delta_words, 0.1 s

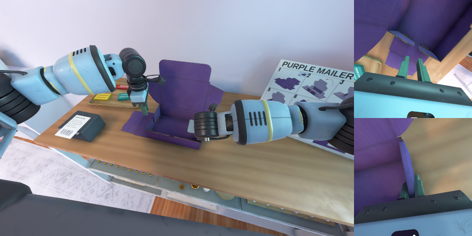R 113 447 320, 14 85 51, 96 0 -26, 9. L -140 366 375, 0 100 0, 5 0 -100, 21. Base. Head 8 48. Camera 471, 0 74 67, 100 0 0

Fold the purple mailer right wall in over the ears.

R down 8 away 1 tipaway 0 close 9 L left 39 down 6 away 6 tipnear 1 ccw 17 close 21 B500500500
